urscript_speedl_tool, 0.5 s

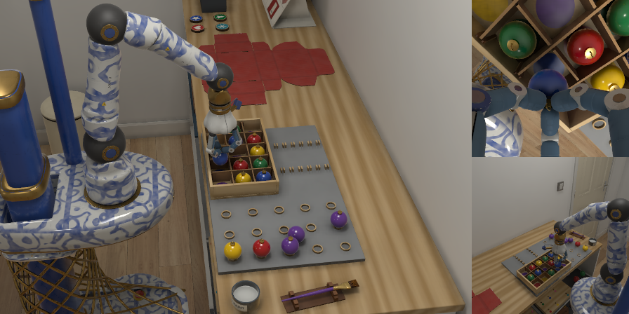R -45 1085 1369, -1 100 -1, 47 0 -88, 6, tips 0 -13 132, 9 5 133, -9 5 133. Base. Camera 1191, 0 63 78, 100 0 0

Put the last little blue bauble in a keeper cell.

speedl(in_tool([0.000, 0.000, 0.068, -0.01, 0.01, 0.00]), a=5)
rq_move(255)
set_thumb([0.000, 0.000, 0.000])
set_index([0.000, 0.000, 0.000])
set_middle([0.000, 0.000, 0.000])
set_base([0.000, 0.000, 0.000])
